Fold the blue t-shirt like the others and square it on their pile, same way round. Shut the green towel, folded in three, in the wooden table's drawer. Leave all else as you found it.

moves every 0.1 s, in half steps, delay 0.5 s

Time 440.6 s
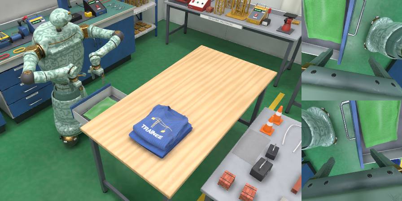C541 R358809626500600500579500438110e301740582 L391809666500600500421500562110e431739725

L489502497493502492460
L486504496493502490460
L488506495493502490460
L489506492492500489469
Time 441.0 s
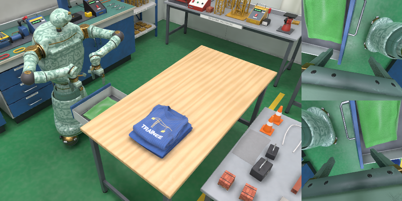C541 R357809626500600500579500438110e301740582 L391809666500600500421500562110e431739725

L491508491492500489476
L491508491492502489500
L491510491490502490500
L491512491489500488500
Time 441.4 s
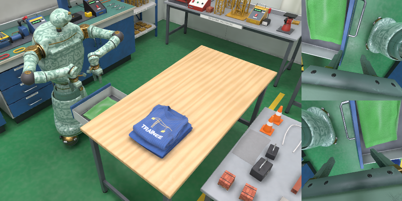C541 R357809626500600500579500438110e301740582 L389810665505600496422506562035e430739723

L491514491489500488500
L493516490491500487500
L493518490491502487500
L493524490491502487500
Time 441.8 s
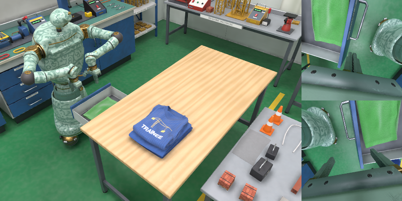C541 R357809626500600500579500438110e301740582 L387812663513599490423517562002e429739719

L493530490490500490500
L496536493490500490500
L497538495492502489500
L499532494493502490500
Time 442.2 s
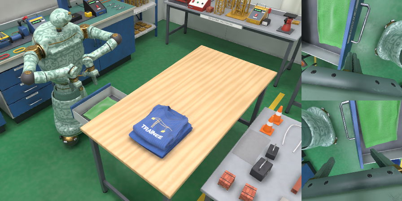C541 R357809626500600500579500438110e301740582 L386815661522596482426528560002e427741715

L500526496494500494500
L504520498495500496500
L505516497498500496500
L508512493498500496500
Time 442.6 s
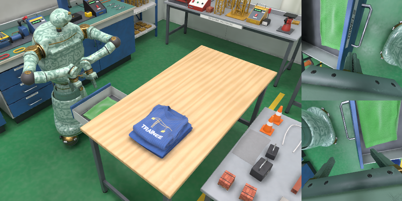C541 R357809626500600500579500438110e301740582 L385822659530592475429539559002e424747711

L508508493
L504504498
hold
hold
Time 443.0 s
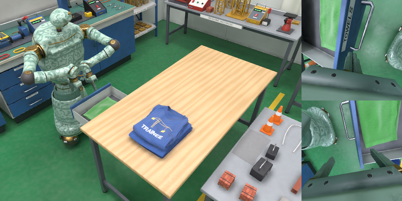C541 R357809626500600500579500438110e301740582 L385828658534590472431544558002e423751710

hold
L504498498499500498500
L508500493
L511500492496500497500
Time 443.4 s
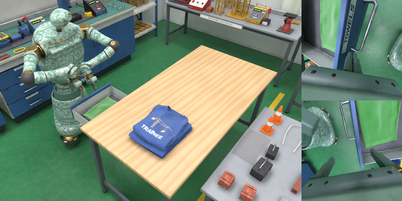C541 R357809626500600500579500438110e301740582 L386829657535589471432545557002e423752711

L511500492496500497500
L513500491498500496500
L516500487497500495500
L525500479494498494500
L531500474493498492500
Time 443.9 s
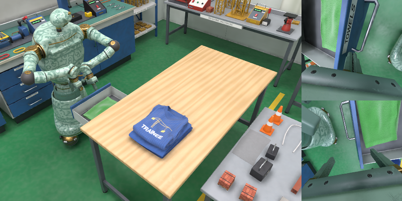C541 R357809626500600500579500438110e301740582 L387830656536589470432546557002e423752711

L535502472493498490500
L538502470493500490500
L541502466492500489500
L546502464491498487500
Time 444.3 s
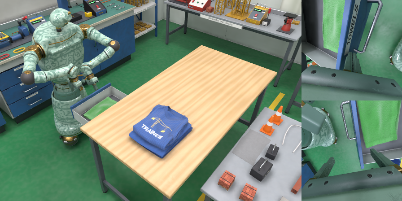C541 R357809626500600500579500438110e301740582 L390830654538587468433549556001e423753711

L546504464489498488500
L546504464489500488500
L546504464491500487500
L546504464491498487500
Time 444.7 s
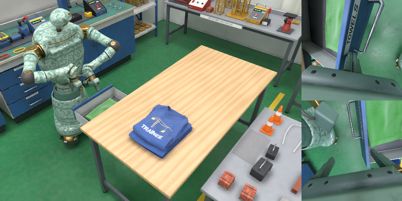C541 R357809626500600500579500438110e301740582 L395830650542584465436555554001e423754711

L547506465492498489500
L547506465492498489500e493504492
L547508465491498487500e492504489
L545508466491498487500
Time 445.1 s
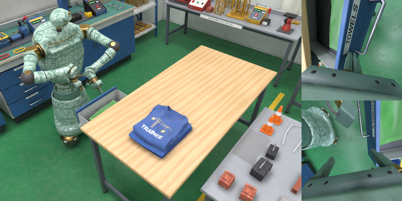C541 R357809626500600500579500438110e301740582 L403830643548577459441563550002e423755711

L545508466492500489500
L545508466493500490500
L547510465493498490500
L548510467495498491500
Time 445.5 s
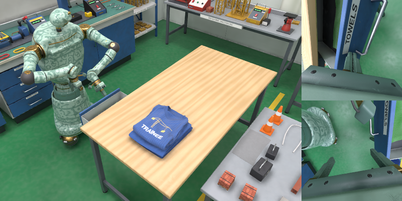C541 R357809626500600500579500438110e301740582 L412830636554570454446571545002e422756710

L546510468495498491500
L546510468493498492500e486508483
L545510469494498494500
L543510470496498493500
